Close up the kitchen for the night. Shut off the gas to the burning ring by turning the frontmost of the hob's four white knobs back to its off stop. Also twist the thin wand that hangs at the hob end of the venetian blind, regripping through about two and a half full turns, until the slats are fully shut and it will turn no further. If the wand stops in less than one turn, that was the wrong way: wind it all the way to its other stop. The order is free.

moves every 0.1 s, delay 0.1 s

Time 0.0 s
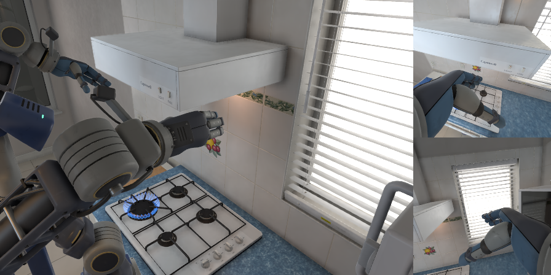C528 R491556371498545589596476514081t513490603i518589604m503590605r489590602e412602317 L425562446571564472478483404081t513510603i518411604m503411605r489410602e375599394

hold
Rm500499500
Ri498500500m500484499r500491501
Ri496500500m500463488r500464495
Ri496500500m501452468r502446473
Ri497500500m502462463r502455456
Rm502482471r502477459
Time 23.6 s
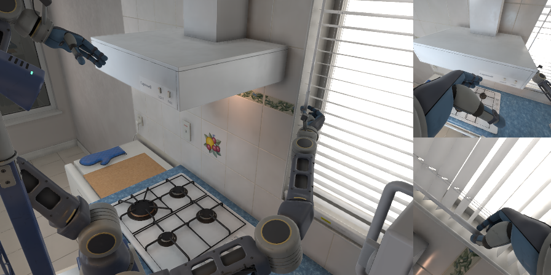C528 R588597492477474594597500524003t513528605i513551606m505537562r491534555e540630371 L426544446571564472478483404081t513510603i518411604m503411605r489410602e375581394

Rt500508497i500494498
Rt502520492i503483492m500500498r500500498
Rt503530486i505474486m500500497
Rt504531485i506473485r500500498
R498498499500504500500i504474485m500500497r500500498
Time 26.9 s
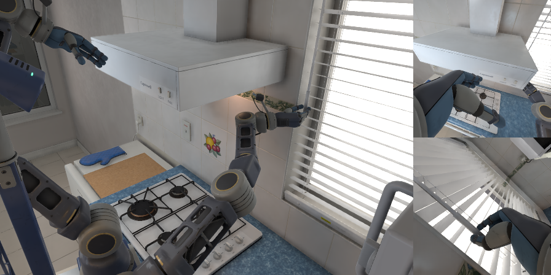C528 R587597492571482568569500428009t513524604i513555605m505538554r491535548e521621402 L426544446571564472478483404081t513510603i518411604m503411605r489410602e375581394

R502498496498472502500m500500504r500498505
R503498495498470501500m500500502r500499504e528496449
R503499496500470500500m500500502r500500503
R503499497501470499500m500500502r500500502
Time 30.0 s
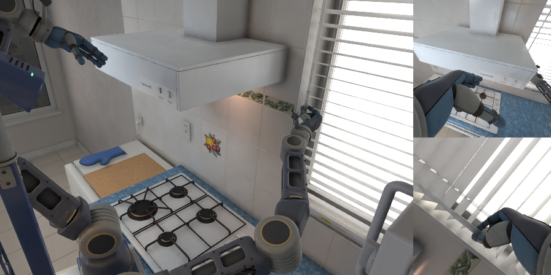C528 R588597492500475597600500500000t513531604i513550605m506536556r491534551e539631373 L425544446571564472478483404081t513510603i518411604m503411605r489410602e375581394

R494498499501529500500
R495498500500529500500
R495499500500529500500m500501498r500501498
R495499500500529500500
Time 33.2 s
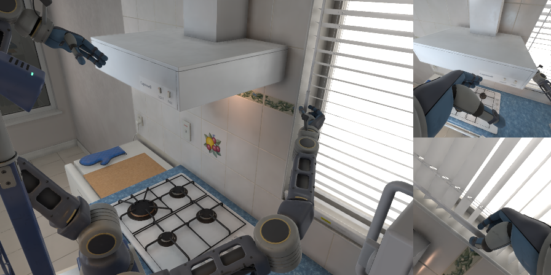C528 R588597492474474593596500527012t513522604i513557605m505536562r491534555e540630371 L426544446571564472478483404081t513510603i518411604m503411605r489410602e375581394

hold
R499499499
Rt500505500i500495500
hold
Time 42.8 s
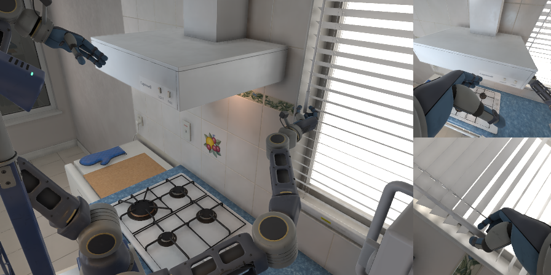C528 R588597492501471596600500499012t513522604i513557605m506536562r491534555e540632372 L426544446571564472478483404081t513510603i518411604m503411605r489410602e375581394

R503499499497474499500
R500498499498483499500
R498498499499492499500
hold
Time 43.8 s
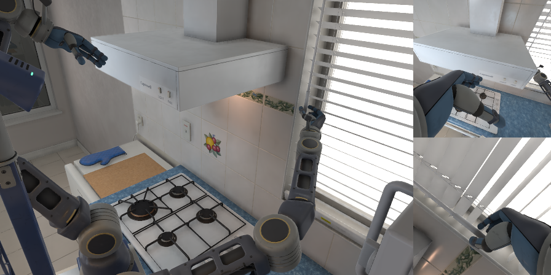C528 R588597492470474592595500531009t513524604i513555605m506536562r491534556e540630372 L426544446571564472478483404081t513510603i518411604m503411605r489410602e375581394

Rt500503500i500496500
Rt500503500
Ri500496500
Rt500503500i500501500
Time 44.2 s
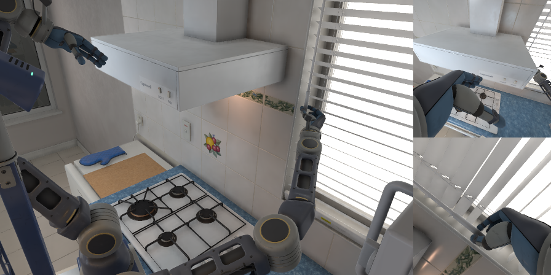C528 R588597492470474592595500531003t513528604i513552606m506536562r491534556e540630372 L426544446571564472478483404081t513510603i518411604m503411605r489410602e375581394

Rt500503500
Rt500502500
Rt501510496i502487496m500500499r500500499
Rt502520491i504476490m500500497r500500497
Rt503527486i506470485
R498498499500505500500i505472486m500500497
R497498499500512500500i505473486m500500497r500500498
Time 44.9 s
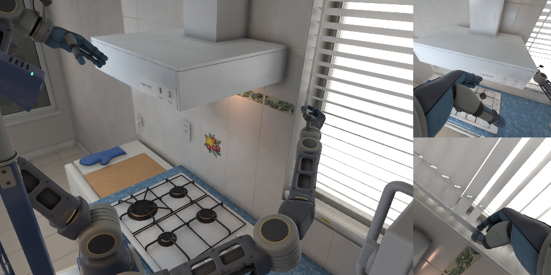C528 R588597492471474592595500530000t513531604i513550605m506536560r491534553e540630372 L426544446571564472478483404081t513510603i518411604m503411605r489410602e375581394

R495499499500520500500r500500498
R494499500500526500500m500500497r500500498
R494498500500529500500
R494498500500530500500m500500497r500500498
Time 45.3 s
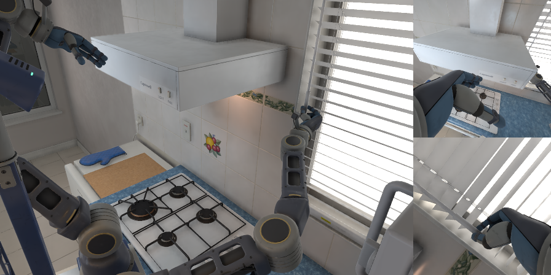C528 R588597492502474597600500498000t513531604i514550605m506536557r491534551e538627373 L426544446571564472478483404081t513510603i518411604m503411605r489410602e375581394

R494499501500530500500e487494531
R494498501500530500500
R495498502500530500500m500501498r500501498
R495498502500531499500
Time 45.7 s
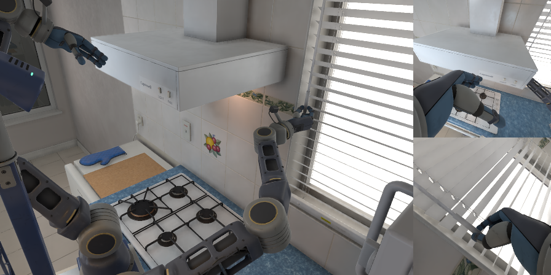C528 R587597492543475587590500455000t513531603i514550605m506536554r491534549e532624388 L426544446571565472478483404081t513510603i518411604m503411605r489410602e375581394

R495498502500530500500
R496498502500528500500
R496498502500524500500r500501499
R497498501501517500500
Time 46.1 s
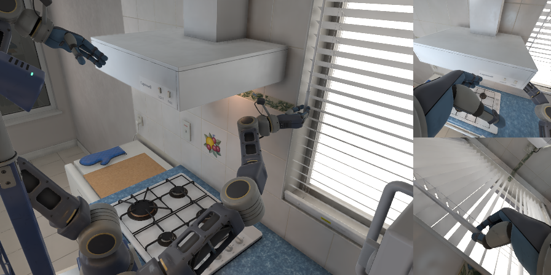C528 R587597492575475561563500422000t513531603i514550605m506537553r491535548e517627410 L426544446571565472478483404081t513510603i518411604m503411605r489410602e375581394

R498498501501512500500
R498498500500510499500
R498499499500506499500
R498499499500502500500
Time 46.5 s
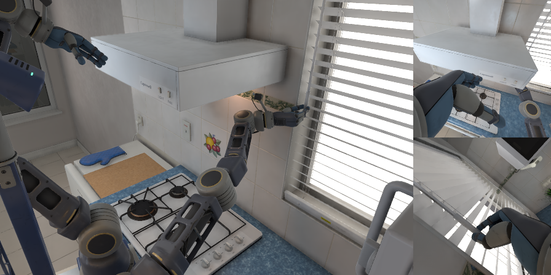C528 R586597493585474546548500412000t513531603i514550605m506537553r491536547e501632424 L425544446571565472478483404081t513510603i518411604m503411605r489410602e375581394

hold
R499499498
hold
hold
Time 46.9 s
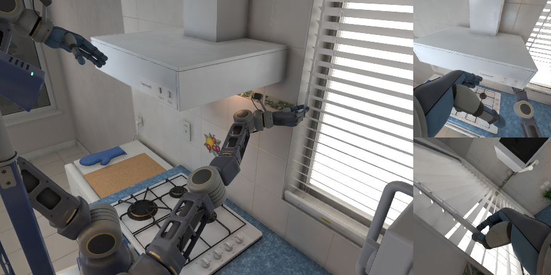C528 R587597493585474546548500412000t513531603i514550605m506537553r491536547e501632424 L425544446571564472478483404081t513510603i518411604m503411605r489410602e375581394

hold
R499498499
R499498500500499500500t502516494i503483493
R500498500500495500500t500503499i500497499
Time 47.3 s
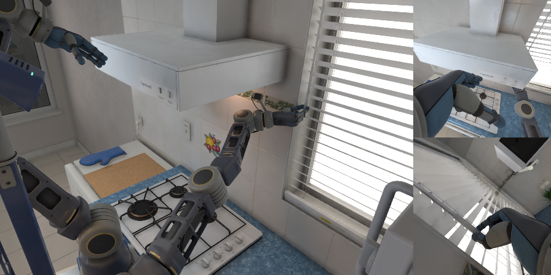C528 R587597493585474546548500412000t513531603i514550605m506537553r491536547e501632424 L425544446571564472478483404081t513510603i518411604m503411605r489410602e375581394

R500498498500490499500t500498500i499501500
R501498495500485499500t500496500i499503500
R501499495500481500500t500495500i500503500e544490453
R501498495500478500500
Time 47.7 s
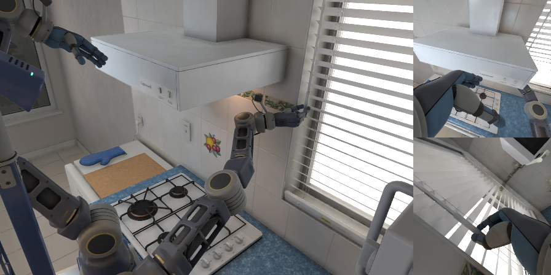C528 R587597493576474560562500421004t513528603i513553605m506537553r491536547e520626406 L426544446571564472478483404081t513510603i518411604m503411605r489410602e375581394

R502498496500474500500t500496500m500500501r500500501
R503499496500471500500t500497501m500499505r500499504
R503499496500469500500i499501500r500498506
R503498496500469500500m499500505r500498506
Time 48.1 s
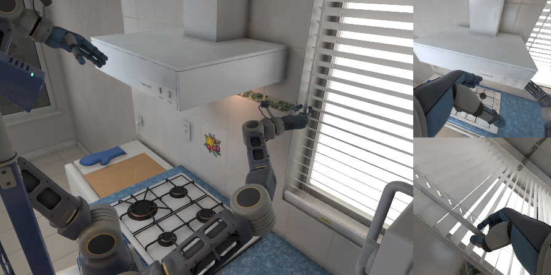C528 R587597492547474584587500451009t513524604i513555606m506537555r491535549e533624385 L426544446571564472478483404081t513510603i518411604m503411605r489410602e375581394

R503498497500469500500m499500505r500499505e519508462
R503499498500469499500t500499500
R504499498500469499500
R504499499500470500500m500500502
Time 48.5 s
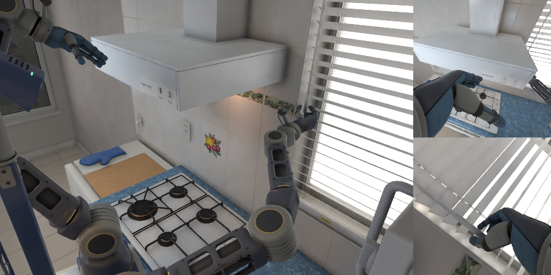C528 R588597492505474596600500495011t513523604i513556606m505536561r491533555e539628372 L426544446571564472478483404081t513510603i518411604m503411605r489410602e375581394

R503499499500473500500
R502499499500479500500
R500500499500489500500
R498499500
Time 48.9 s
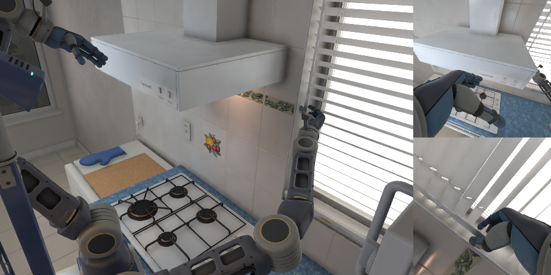C528 R588597492471474592595501530011t513522604i513556606m505536562r491534555e540630372 L426544446571564472478483404081t513510603i518411604m503411605r489410602e375581394

hold
hold
R499499499t500505500i501494500
hold
Ri501494500
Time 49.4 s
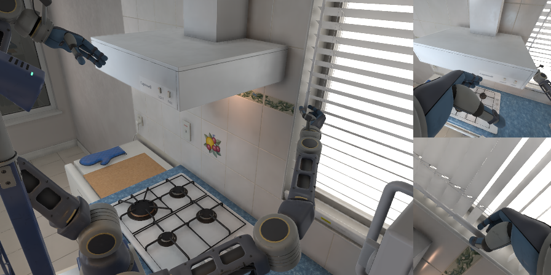C528 R588597492471474592595500531008t513524604i513554606m505536562r491534555e540630372 L426544446571564472478483404081t513510603i518411604m503411605r489410602e375581394

Rt500504500i500494500
Rt500504500i500499499
Rt500504500
Rt500508497i501489496
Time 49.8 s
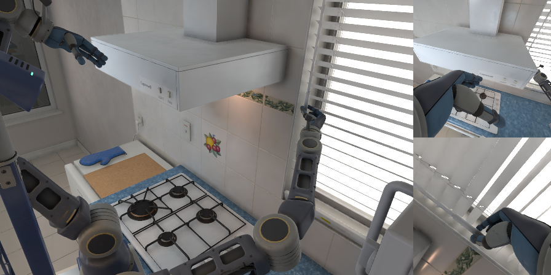C528 R588597492471474592595500531003t513528605i513551606m505536562r491534555e540630372 L426544446571564472478483404081t513510603i518411604m503411605r489410602e375581394

Rt502518492i504478491m500500498r500501498
Rt503527486i506469484m500500497r500500497
Rt503528486
R498499499500502499500m500500497r500500498
R497499498500508499500m500500497r500500498
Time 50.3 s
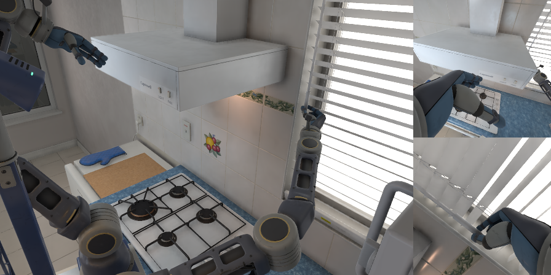C528 R588597492472474592596500529000t513530604i513549605m505537559r491534552e540630372 L426544446571564472478483404081t513510603i518411604m503411605r489410602e375581394

R495499498500516500500r500500498
R494499499500524500500i506470484m500500497r500500498
R494499499500529500500
R493499499500530500500m500500498r500501498e492492518
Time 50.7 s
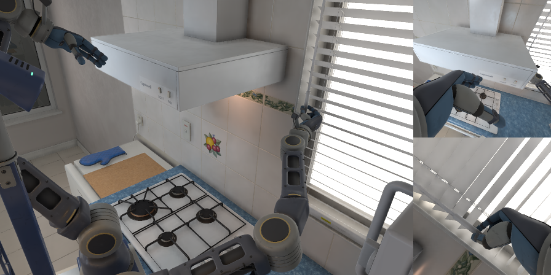C528 R588597492503474597600500497000t513530604i513549606m505537556r491534550e539628372 L425544446571564472478483404081t513510603i518411604m503411605r489410602e375581394

R493499500500530500500i506470483m500500498r500501498
R493499501500531500500
R494499501500531500500
R494499502500531500500t503526487m500501498r500501499
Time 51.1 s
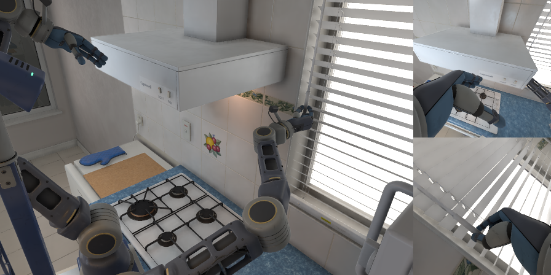C528 R587597492544474586589500454000t513530604i513549606m505537554r491535548e532624386 L426544446571565472478483404081t513510603i518411604m503411605r489410602e375581394

R495499502500530500500
R495499502500528500500
R495499502500526500500
R496499502500520500500
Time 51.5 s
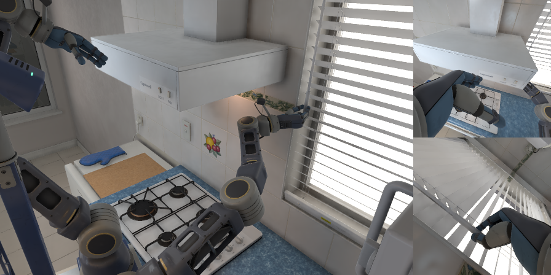C528 R587597492575474561563500422001t513530604i513549606m505538553r491536547e518626408 L426544446571565472478483404081t513510603i518411604m503411605r489410602e375581394

R497499501500514500500
R498498502500510500500
R498499500500508500500
R497499499500505499500
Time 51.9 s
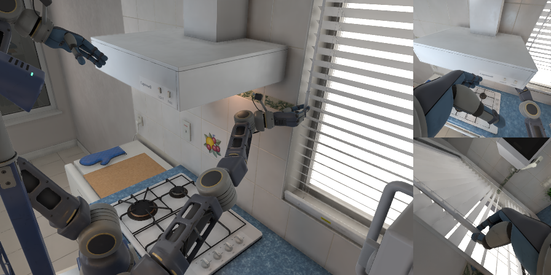C528 R587597493585475547548500413001t513530604i513549606m505538553r491536547e503631423 L425544446571565472478483404081t513510603i518411604m503411605r489410602e375581394

hold
R498499499
hold
hold
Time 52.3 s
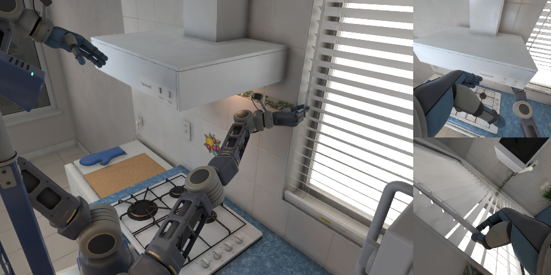C528 R587597493585474545547500412001t513530604i513549606m505538553r491536547e498633426 L426544446571564472478483404081t513510603i518411604m503411605r489410602e375581394

R500498501500496500500t501520491i504476488
R500498499500491500500t500507498i501491497
R500499497500485500500t500499500i500501500
R500499496500482500500t500497500i499503500e546488452
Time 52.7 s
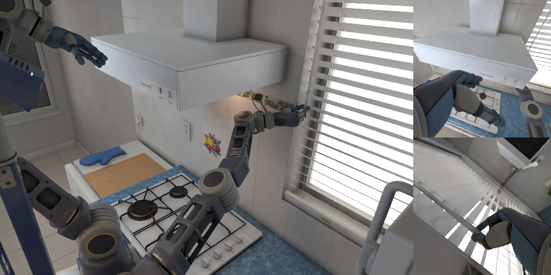C528 R587597493579474555557500418002t513529604i513550606m505538553r491536547e514628413 L426544446571564472478483404081t513510603i518411604m503411605r489410602e375581394

R500499496500479500500t500495500i500504500e540492455
R502498496500475500500t500492500i500506499m500499504r500499504
R503498495500471500500t500495501i500505499m500499503
R503498495500469500500i500503499m500499507r500499504
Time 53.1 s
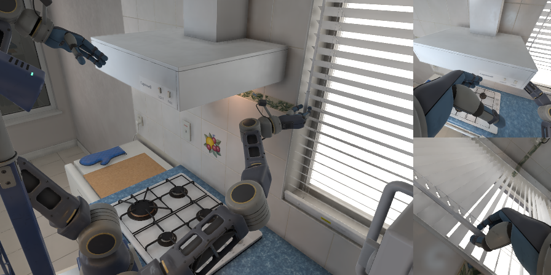C528 R587597492555474580582500443011t513523604i513556605m505537555r491535550e529624392 L426544446571564472478483404081t513510603i518411604m503411605r489410602e375581394

R503498496500469500500i499500500m500500505r500499504
R503499497500469500500m500500505r500499504e520507461
R503499498500469500500m500500502
R504499498500469499500i500499500m500500502r500500502
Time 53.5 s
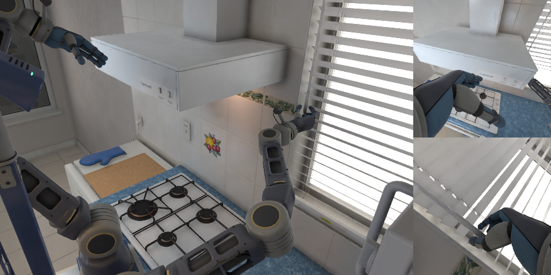C528 R588597492514474596599501486012t513522605i512557605m505536561r491534554e538626374 L426544446571564472478483404081t513510603i518411604m503411605r489410602e375581394

R504498498500469499500m500500502
R504499499500472500500
R502499499500477500500
R499499500500486500500
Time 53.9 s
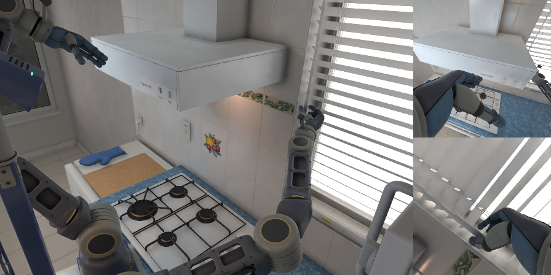C528 R588597492475474593597500526011t513522605i513557605m505536562r491534555e540630371 L426544446571564472478483404081t513510603i518411604m503411605r489410602e375581394

R499499499500494500500
hold
hold
Rt499505500i500495500
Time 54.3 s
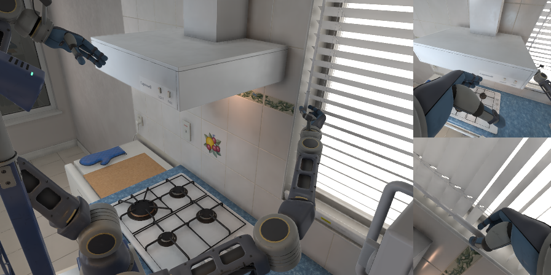C528 R588597492470474592595500531011t513522605i513557605m505536562r491534555e540630372 L426544446571564472478483404081t513510603i518411604m503411605r489410602e375581394

hold
Rt500506500i501494500
Rt500505500i501494500
Rt500505500i501494500
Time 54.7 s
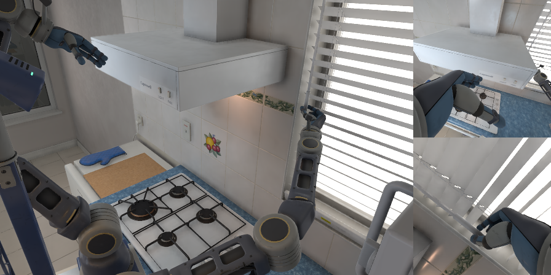C528 R588597492470474592595500531003t513528605i513551606m505536562r491534555e540630372 L426544446571564472478483404081t513510603i518411604m503411605r489410602e375581394

Rt500504499i500495499
Rt502515494i503484493m500500498r500500499
Rt503526488i505475487m500500497r500500497
R498499500500501499500t504529485i506471484
R497499499500507499500t503529485i505471484m500500497
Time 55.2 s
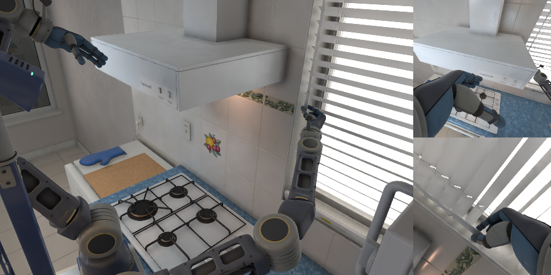C528 R588597492470474592595500531000t513530604i514549605m505537560r491534554e540630372 L426544446571564472478483404081t513510603i518411604m503411605r489410602e375581394

R496499499500515500500m500500497r500500498
R495499499500522500500r500500498
R494499499500527500500m500500497r500500498
R494499500500530500500e492492516
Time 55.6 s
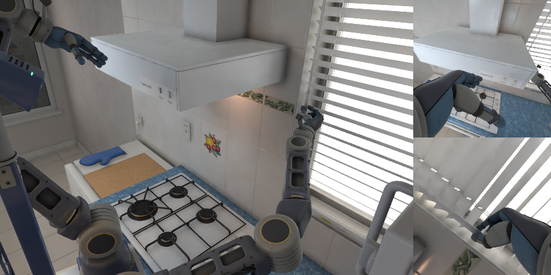C528 R588597492494474596600500506000t513530604i514549605m505537557r491534551e539628371 L426544446571564472478483404081t513510603i518411604m503411605r489410602e375581394

R494499500500530500500m500500497r500501498e489492525
R494499501500530500500e485493532
R494499501500531500500e481494540
R494499502500531500500m500501498r500501498e477498546
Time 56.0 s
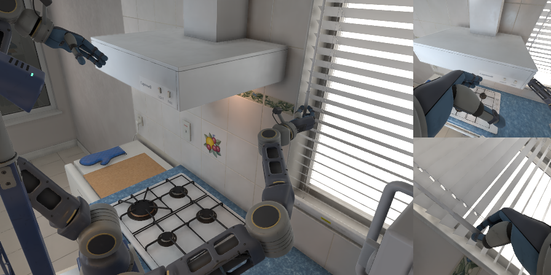C528 R587597492536474590593500462000t513531604i514549605m506537554r491535549e533625384 L426544446571565472478483404081t513510603i518411604m503411605r489410602e375581394

R495499502500530500500
R495499502500528500500
R496499502500527500500
R497499502500522499500
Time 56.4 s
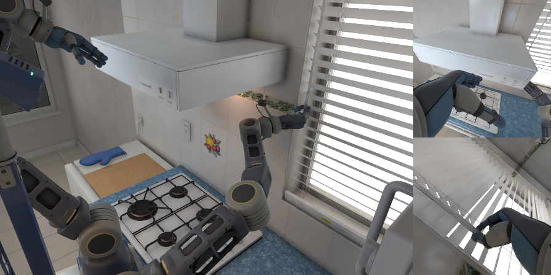C528 R587597492571475566568500427000t513531604i514549605m506538553r491536547e520626406 L426544446571564472478483404081t513510603i518411604m503411605r489410602e375581394

R497499501500515499500
R498498501501511500500
R498499501501509500500
R497499499500506500500
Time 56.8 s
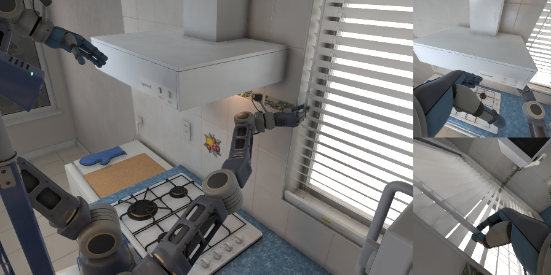C528 R587597493584474548550500413000t513531604i514550606m506538553r491536547e504631422 L426544446571565472478483404081t513510603i518411604m503411605r489410602e375581394

hold
hold
hold
R501498500500496500500t502519492i503479491
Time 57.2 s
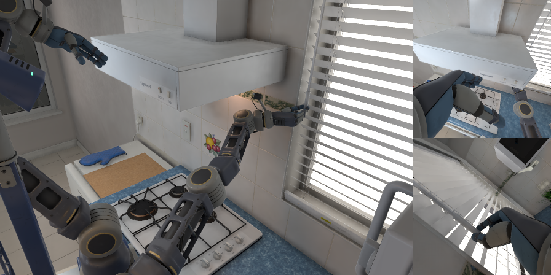C528 R586597493585474545547500412000t513531604i514550606m506538553r491536547e500632425 L426544446571564472478483404081t513510603i518411604m503411605r489410602e375581394

R501499499500491500500t501505499i501495499
R500499496500486500500t500498500i499501500
R501498496500481500500t499496500i499503500
R501498496500479500500t499493499i499506499m500500501r500500501
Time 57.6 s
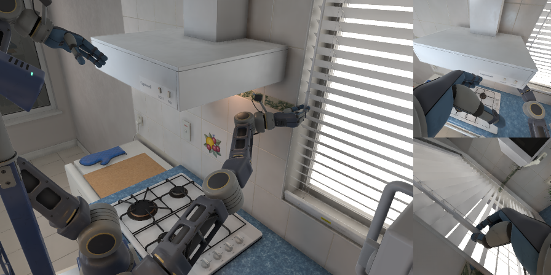C528 R587597493578474557559500420003t513529604i514552606m506538553r491536547e518626408 L425544446571564472478483404081t513510603i518411604m503411605r489410602e375581394

R502498496500475500500t499493500i499506499m500499504r500499504e536494451
R502498496500471499500i499503499m500500505r500498505
R503499495500469499500t500498501m500500505r500498506
R503498496500469500500i500499500m500501504
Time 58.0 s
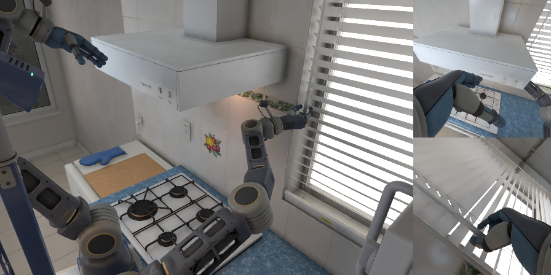C528 R587597492550474582585500448012t512522604i513557605m506537557r491534551e532624386 L426544446571564472478483404081t513510603i518411604m503411605r489410602e375581394

R503498497500469500500r500500503
R503499497500468500500m500500502e517510468
R504499498500468500500m500500502
R504499498500469500500
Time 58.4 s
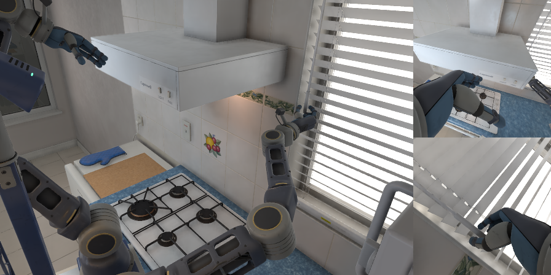C528 R588597492508474596600500492012t512522605i513556605m506538560r491534555e539628372 L426544446571564472478483404081t513510603i518411604m503411605r489410602e375581394

R503499499499472500500
R503499499500477499500m500500501
R500498499500486499500
Rm500499501
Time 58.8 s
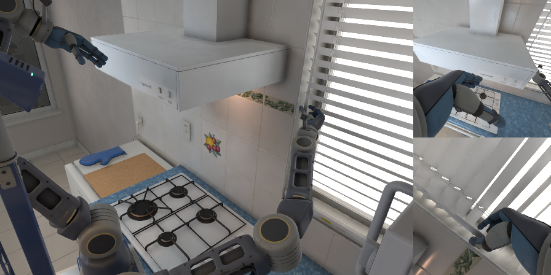C528 R588597492472474592596500529012t512522605i513556605m506537561r491534555e539630372 L426544446571564472478483404081t513510603i518411604m503411605r489410602e375581394

R498499499500499500500
hold
Rt500506500i500496500
hold
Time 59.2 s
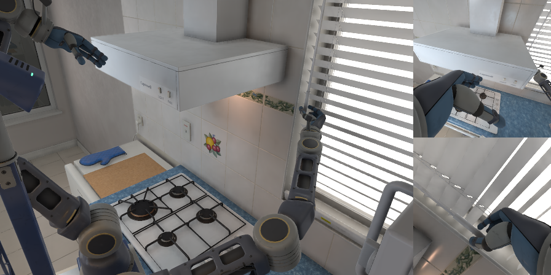C528 R588597492470474592595500531011t512522605i513556605m506537562r491534555e539630372 L426544446571564472478483404081t513510603i518411604m503411605r489410602e375581394

Rt500506500i500496500
Rt500506499i500496500
Rt500506499i500496500
Rt500504499i500497499
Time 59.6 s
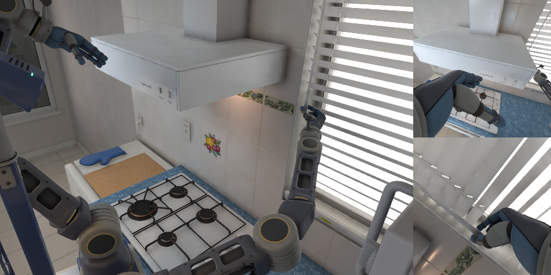C528 R588597492470474592595500531002t512529605i513552606m506537562r491534555e539630372 L426544446571564472478483404081t513510603i518411604m503411605r489410602e375581394

Rt502515494i503486494m500500499r500500499
Rt503525488i505476488m500500497r500500497
R499498499500501500500t504529485i506472485
R498498499500507500500i505473486m500500497
R497499499500514500500m500500497r500500498
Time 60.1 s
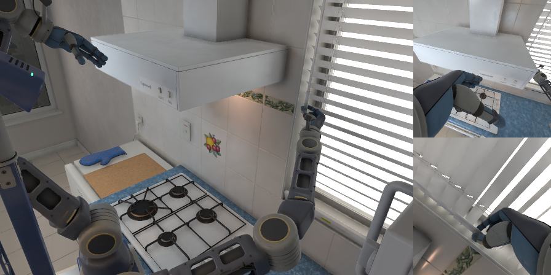C528 R588597492474474593596500527000t513531604i513550605m506537559r491534552e539630372 L426544446571564472478483404081t513510603i518411604m503411605r489410602e375581394

R495499499500522500500r500500498
R494499499500528500500m500500497r500500498e497495505
R494499499500530500500e494495515
R494499500500530500500m500500497r500501498e489491524
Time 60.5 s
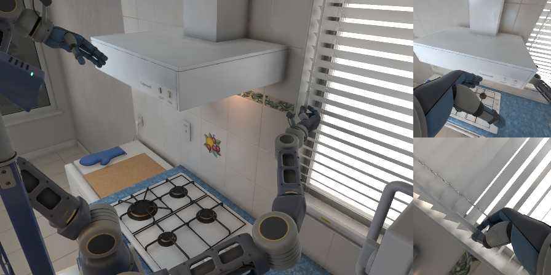C528 R588597492510474596599500490000t513531604i513550605m506537556r491534550e538628373 L426544446571564472478483404081t513510603i518411604m503411605r489410602e375581394

R494499500500530499500e485491532
R495499501500531500500
R495499501501531500500m500501498r500501498
R495499501501530500500
